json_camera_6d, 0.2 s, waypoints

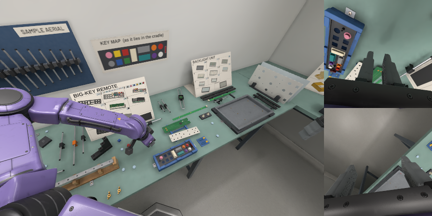R 537 101 400, 0 70 71, -97 -18 17, 94. L -62 177 632, 21 51 83, -70 -51 49, 22. Base. Head 14 46. Camera 1521, 0 -70 -72
{"right": {"position": [0.537, 0.101, 0.400], "rotation": [-0.241, 0.693, -0.680, -0.970, -0.176, 0.165], "gripper": 0.094}, "left": {"position": [-0.062, 0.177, 0.632], "rotation": [-0.680, 0.690, -0.248, -0.701, -0.515, 0.493], "gripper": 0.022}, "base": [0.000, 0.000, 0.000], "head": [0.248, 0.798]}

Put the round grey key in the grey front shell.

{"right": {"position": [0.539, 0.101, 0.400], "rotation": [-0.242, 0.693, -0.680, -0.970, -0.176, 0.165], "gripper": 0.094}, "left": {"position": [-0.101, 0.151, 0.654], "rotation": [-0.924, 0.370, -0.100, -0.341, -0.676, 0.654], "gripper": 0.022}, "base": [0.000, 0.000, 0.000], "head": [0.247, 0.798]}
